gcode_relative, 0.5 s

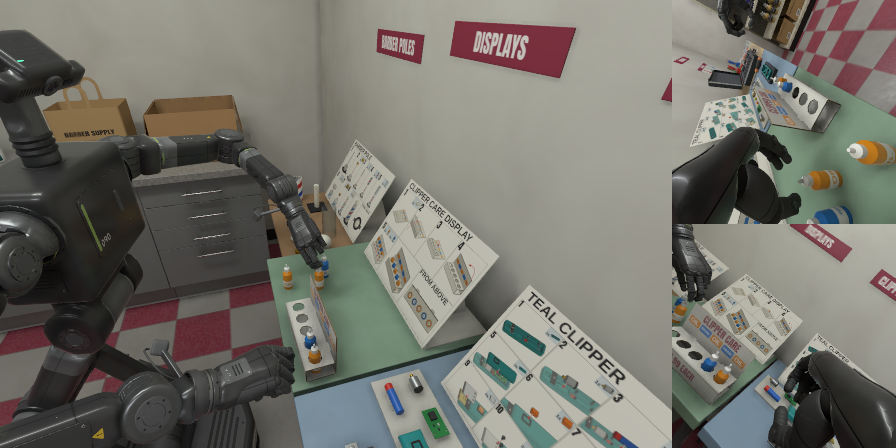R 438 -308 171, 41 23 -88, 78 42 47, 9, tips 18 30 107, 18 64 107, 6 44 74, -10 40 66, -21 39 60. L 517 108 114, 44 5 -89, -11 99 0, 38, tips 15 -21 124, 24 -74 126, 6 -74 126, -10 -40 66, -22 -39 60. Base. Camera 504 -678 729, 8 84 -54, 100 -9 0

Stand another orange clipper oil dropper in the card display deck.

T1 G91 G1 X-0.2 Y-0.1 Z0.0 A0.0 B0.0 C0.0 S8.9
T2 G91 G1 X4.2 Y0.3 Z-4.2 A0.1 B-0.2 C0.8 S38.2
